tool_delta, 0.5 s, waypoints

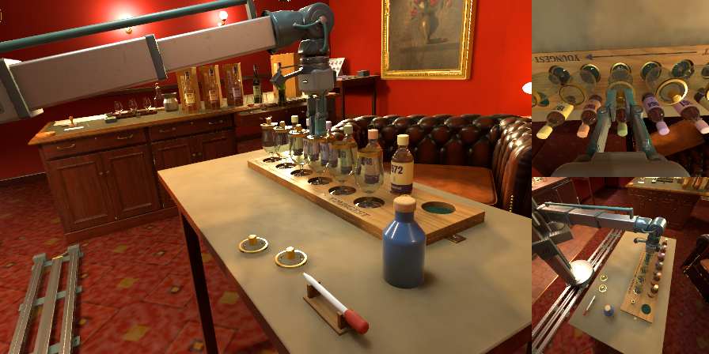R 106 158 804, 0 100 1, -44 -1 90, 13. Base. Camera 309, -3 31 95, 100 9 0

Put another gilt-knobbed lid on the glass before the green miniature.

R500500501500500500519 B500500500
